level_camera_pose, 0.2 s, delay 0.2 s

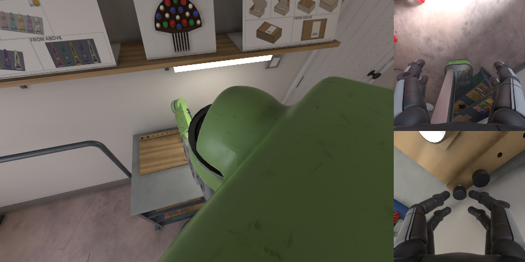R -57 782 682, 16 94 30, -89 0 46, 35, tips 18 -25 147, 18 26 147, -18 25 147, -18 -26 147. L -298 607 -562, 1 100 0, -82 0 58, 126, tips 18 74 147, 18 -74 147, -18 -74 147, -18 74 147. Base. Head -60 52. Camera 1666, 0 78 62, 100 0 0
R486695421516594530411500546035t500500500i500500500m500500500r500500500 L425652109501600500418500558126t500500500i500500500m500500500r500500500 B500500500 E500500

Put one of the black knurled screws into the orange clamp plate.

R486696420516594530411500546022t500509500i500491500m500491500r500509500 E499500
